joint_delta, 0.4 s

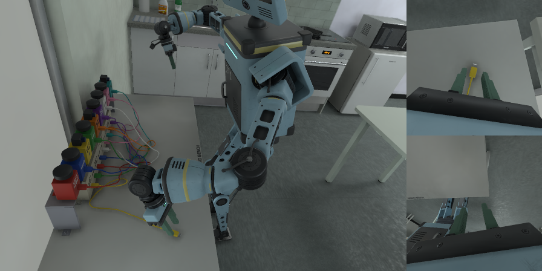R joints 125 81 -123 111 -67 88 -153, 311 -399 206, -32 28 -90, -6 -96 -28, 34. L joints 61 58 -64 76 -114 104 -11, 381 512 44, -44 22 -87, 44 90 0, 34. Torso joints 496. Base. Camera 456 965 798, -22 -76 -62, -98 17 13

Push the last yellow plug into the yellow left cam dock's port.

L484482487471484471484500 B500500500
